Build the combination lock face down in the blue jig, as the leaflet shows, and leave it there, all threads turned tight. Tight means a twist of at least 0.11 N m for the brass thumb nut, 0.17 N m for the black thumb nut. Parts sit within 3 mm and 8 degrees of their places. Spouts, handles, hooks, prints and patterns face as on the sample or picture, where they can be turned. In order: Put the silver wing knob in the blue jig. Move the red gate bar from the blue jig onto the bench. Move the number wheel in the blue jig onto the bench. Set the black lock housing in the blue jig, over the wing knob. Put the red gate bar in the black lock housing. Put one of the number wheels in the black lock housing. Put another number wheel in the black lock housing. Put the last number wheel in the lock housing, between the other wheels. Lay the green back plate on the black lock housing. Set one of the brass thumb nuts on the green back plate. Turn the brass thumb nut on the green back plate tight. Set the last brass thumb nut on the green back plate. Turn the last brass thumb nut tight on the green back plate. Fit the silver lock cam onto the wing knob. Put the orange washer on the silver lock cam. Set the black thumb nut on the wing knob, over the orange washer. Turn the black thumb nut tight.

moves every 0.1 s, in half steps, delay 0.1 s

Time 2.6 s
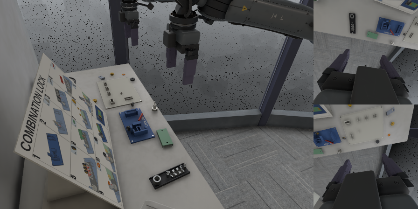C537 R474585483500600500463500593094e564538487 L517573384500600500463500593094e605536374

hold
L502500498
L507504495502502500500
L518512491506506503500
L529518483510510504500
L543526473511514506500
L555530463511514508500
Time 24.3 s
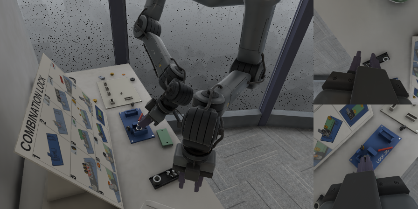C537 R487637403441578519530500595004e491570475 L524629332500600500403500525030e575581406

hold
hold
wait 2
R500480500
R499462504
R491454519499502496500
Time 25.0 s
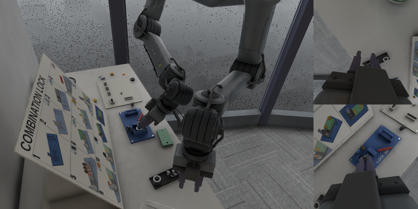C537 R487636403441579518530500595011e491570475 L524629332500600500403500525030e575581406

R479458539495502491500 L497500504500500500489
R464476567494504487500 L493500519
R454494587493506483500 L486500536
R453502595491506480500 L473502564
R453504595489506480500 L463502587
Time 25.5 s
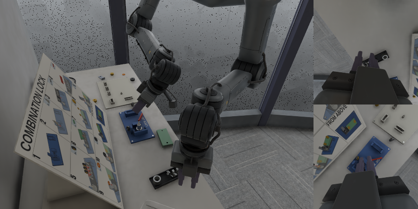C537 R480628416450585516533502594011e481572493 L522629336500600500403500525019e577581407

R453504595489508480500 L457500598
R453504593491508480500 L456500600
R454502591491506480500 L456500600500500500500
R454502591491506480500 L456500602
R453502593493508481500 L454500602
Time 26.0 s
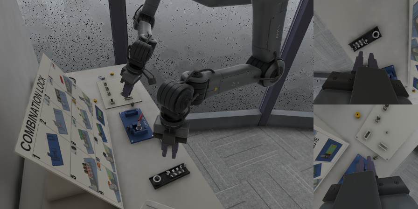C537 R468628442469595510539503592011e488576526 L511630362500600500403500525019e590578405

R451500593493508483500 L454500602
R450500591493508483500 L454500600
R452500591493508481500 L454500600
R454502589493508481500 L452498599
R457502584495506481500 L452498601
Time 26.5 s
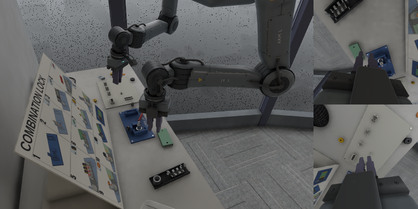C537 R454628468488599504546502589011e519580534 L499630391500600500403500525019e589579391

R469502564496504485500 L452500601
R481500537497504491500 L452502599
R492500513499502496500 L461510585
R498500502 L470520566
L484530536
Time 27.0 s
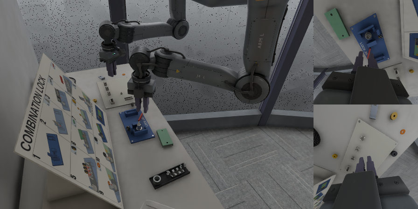C537 R447628483500600500550500587011e528581523 L487631417500600499403500525019e572582388

L494534511
L500524498
L500506498500502500500
L498500500
hold
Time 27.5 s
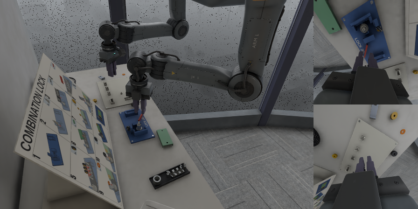C537 R447629483500600500550500587011e527581523 L485637422500600500403500525019e570582391

L500502500
L500510500
L500520498
L500524498
L500526498
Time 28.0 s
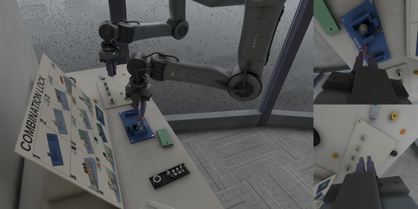C537 R447629483500600500550500587011e527581523 L485639422500600500403500525019e570582392

L500522500
L500514500
L500506500
L500502500
hold
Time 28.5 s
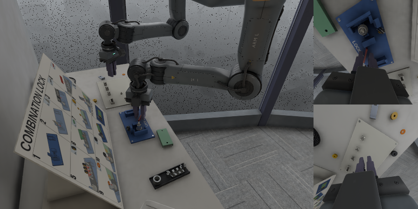C537 R447628483500600500550500587011e527581523 L485644421500600500403500525019e570582393

L500500500500500500481
hold
hold
hold
hold
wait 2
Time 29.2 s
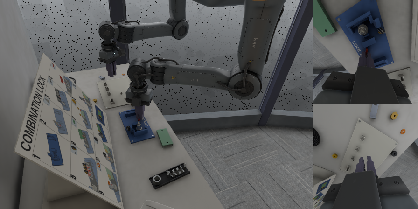C537 R447629483500600500550500587011e527581523 L485644421500600500403500525004e570582393

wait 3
L500484500
L500466500
L500444500
L501430494
L503438472
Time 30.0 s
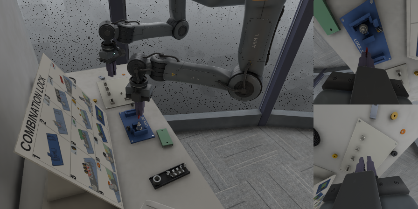C537 R447629483500600500550500587011e527581523 L485637421500600500403500525004e570582391

L507460446
L516482422
L517494403
L518500396500500500500
L516502397
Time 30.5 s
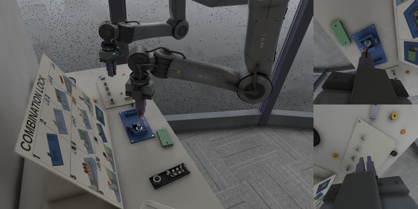C537 R447629483500600500550500587011e527581523 L488627405500600500403500525004e575582388

L515502401
L514506407
L512524433
L507542463
L500554486
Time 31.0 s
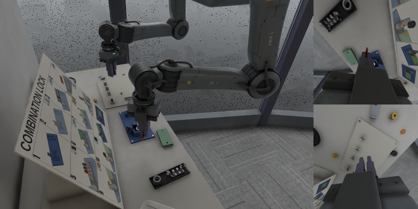C537 R447629483500600500550500587011e527581523 L492630380500600501403500525004e580581394

L499560496
L500552500
L502538502
L500526502
L500520500
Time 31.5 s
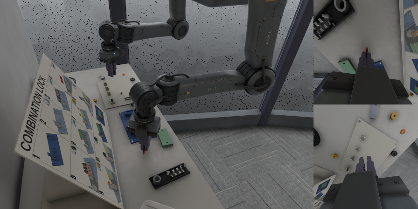C537 R447628483500600500550500587011e527581523 L492643378500600500403500526004e579581399

hold
L500502500
hold
hold
L502502502500500500510
L502502502500500500509
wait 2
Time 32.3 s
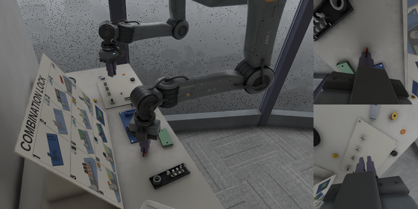C537 R447629483500600500550500587011e527581523 L492646378500600500403500525004e579581400

L500502500
hold
hold
hold
L500484500
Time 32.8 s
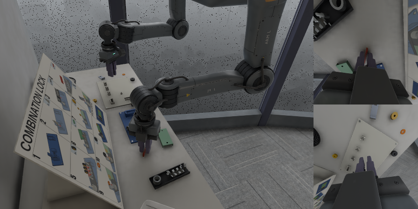C537 R447628483500600500550500587011e527581523 L492646378500600500403500525013e579581400

L500464500
L500442500500498500500
L497430506500492500503
L484442524500472500500
L468464541500450498500e473504467
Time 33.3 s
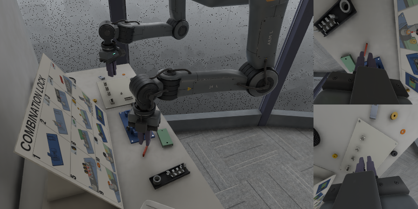C537 R447629483500600500550500587011e527581523 L492634379500600500403500523013e580581395

L458484558500430498500e458506470
L452496569500418500503e448504473
L451500571500414500500e439504477
L452502569500416500500e435502487
L455508561502424502500e441500502
